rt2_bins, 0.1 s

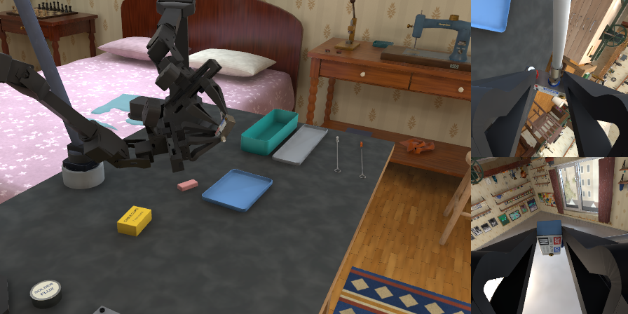R 350 3 983, 84 52 15, -54 82 20, 24. L 352 32 1017, 77 -13 -63, 64 21 74, 26. Camera 676 -846 1373, -28 86 -43, 94 33 4

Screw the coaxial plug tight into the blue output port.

0 128 128 128 128 128 128 201 130 129 130 110 155 134 153
